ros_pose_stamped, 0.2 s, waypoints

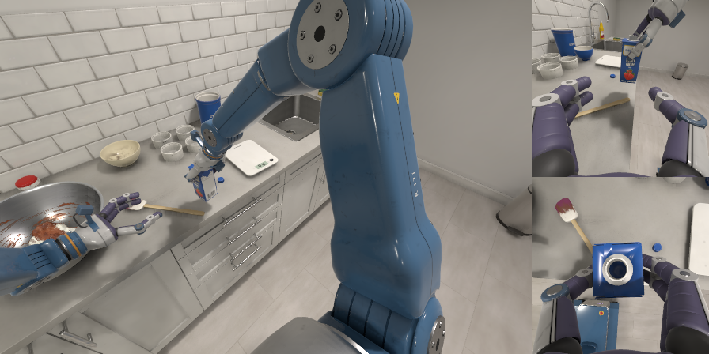R 637 -275 158, 53 6 -85, 11 -99 0, 49, tips 0 -35 145, 12 31 146, -12 31 146. L 636 -92 148, 17 -97 -17, -98 -18 1, 80, tips 0 49 146, 12 -48 147, -12 -48 147. Camera 141 -58 614, 52 -52 -68, -70 -72 1
right_pose: {position: {x: 0.6371, y: -0.2755, z: 0.1582}, orientation: {x: -0.959, y: -0.053, z: -0.277, w: 0.015}}
right_gripper: {position: 0.0491}
right_thumb: {thumb_x: 0.0000, thumb_y: -0.0352, thumb_z: 0.1452}
right_index: {index_x: 0.0115, index_y: 0.0309, index_z: 0.1463}
right_middle: {middle_x: -0.0115, middle_y: 0.0310, middle_z: 0.1463}
left_pose: {position: {x: 0.6355, y: -0.0915, z: 0.1484}, orientation: {x: 0.589, y: -0.490, z: 0.492, w: 0.414}}
left_gripper: {position: 0.0802}
left_thumb: {thumb_x: 0.0000, thumb_y: 0.0494, thumb_z: 0.1458}
left_index: {index_x: 0.0115, index_y: -0.0479, index_z: 0.1467}
left_middle: {middle_x: -0.0115, middle_y: -0.0479, middle_z: 0.1467}

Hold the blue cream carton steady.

right_pose: {position: {x: 0.6389, y: -0.2177, z: 0.1630}, orientation: {x: -0.957, y: -0.066, z: -0.282, w: 0.019}}
right_gripper: {position: 0.0341}
right_thumb: {thumb_x: 0.0000, thumb_y: -0.0231, thumb_z: 0.1431}
right_index: {index_x: 0.0115, index_y: 0.0214, index_z: 0.1445}
right_middle: {middle_x: -0.0115, middle_y: 0.0214, middle_z: 0.1445}
left_pose: {position: {x: 0.6343, y: -0.0916, z: 0.1495}, orientation: {x: 0.589, y: -0.490, z: 0.492, w: 0.414}}
left_gripper: {position: 0.0808}
left_thumb: {thumb_x: 0.0000, thumb_y: 0.0492, thumb_z: 0.1458}
left_index: {index_x: 0.0115, index_y: -0.0483, index_z: 0.1467}
left_middle: {middle_x: -0.0115, middle_y: -0.0483, middle_z: 0.1467}
